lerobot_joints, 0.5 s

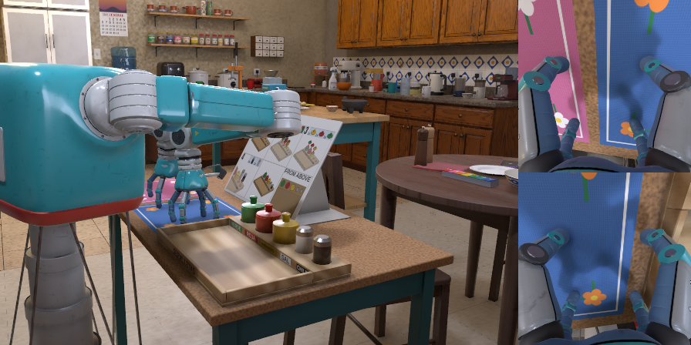R joints 81 37 -88 120 -101 84 75, 318 -113 798, -3 -12 -99, -90 -42 8, 105, tips 0 -59 123, 59 0 123, 0 59 123, -58 0 123. L joints 78 33 -81 106 -107 89 25, 397 93 799, 8 13 -99, 42 -90 -9, 105, tips 0 59 123, 59 0 123, 0 -59 123, -59 0 123. Torso joints 384. Base. Camera -464 -1038 1183, 73 65 -21, 67 -74 1
{"right_j1.pos": 80.9, "right_j2.pos": 37.0, "right_j3.pos": -87.9, "right_j4.pos": 120.4, "right_j5.pos": -100.9, "right_j6.pos": 83.7, "right_j7.pos": 75.3, "right_grip.pos": 83, "right_thumb_x.pos": 0.0, "right_thumb_y.pos": -59.3, "right_thumb_z.pos": 123.1, "right_index_x.pos": 59.1, "right_index_y.pos": 0.0, "right_index_z.pos": 123.4, "right_middle_x.pos": 0.0, "right_middle_y.pos": 59.1, "right_middle_z.pos": 123.2, "right_ring_x.pos": -57.9, "right_ring_y.pos": 0.0, "right_ring_z.pos": 122.7, "left_j1.pos": 77.7, "left_j2.pos": 32.6, "left_j3.pos": -81.1, "left_j4.pos": 106.4, "left_j5.pos": -106.8, "left_j6.pos": 89.1, "left_j7.pos": 25.0, "left_grip.pos": 83, "left_thumb_x.pos": 0.0, "left_thumb_y.pos": 59.2, "left_thumb_z.pos": 123.3, "left_index_x.pos": 59.1, "left_index_y.pos": 0.0, "left_index_z.pos": 123.1, "left_middle_x.pos": 0.0, "left_middle_y.pos": -59.3, "left_middle_z.pos": 123.2, "left_ring_x.pos": -58.8, "left_ring_y.pos": 0.0, "left_ring_z.pos": 122.5, "t1.pos": 384.5, "forward.pos": 0.0, "left.pos": 0.0, "turn_left.pos": 0.0}

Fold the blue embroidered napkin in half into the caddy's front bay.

{"right_j1.pos": 80.1, "right_j2.pos": 37.5, "right_j3.pos": -87.3, "right_j4.pos": 118.2, "right_j5.pos": -98.0, "right_j6.pos": 83.1, "right_j7.pos": 72.1, "right_grip.pos": 84, "right_thumb_x.pos": 0.0, "right_thumb_y.pos": -59.5, "right_thumb_z.pos": 123.0, "right_index_x.pos": 59.5, "right_index_y.pos": 0.0, "right_index_z.pos": 123.4, "right_middle_x.pos": 0.0, "right_middle_y.pos": 59.4, "right_middle_z.pos": 123.2, "right_ring_x.pos": -61.0, "right_ring_y.pos": 0.0, "right_ring_z.pos": 123.6, "left_j1.pos": 78.0, "left_j2.pos": 31.3, "left_j3.pos": -81.0, "left_j4.pos": 103.1, "left_j5.pos": -103.9, "left_j6.pos": 90.2, "left_j7.pos": 22.5, "left_grip.pos": 84, "left_thumb_x.pos": 0.0, "left_thumb_y.pos": 59.4, "left_thumb_z.pos": 123.2, "left_index_x.pos": 59.5, "left_index_y.pos": 0.0, "left_index_z.pos": 123.1, "left_middle_x.pos": 0.0, "left_middle_y.pos": -59.6, "left_middle_z.pos": 123.1, "left_ring_x.pos": -59.9, "left_ring_y.pos": 0.0, "left_ring_z.pos": 123.5, "t1.pos": 384.0, "forward.pos": -0.1, "left.pos": 0.0, "turn_left.pos": 0.0}
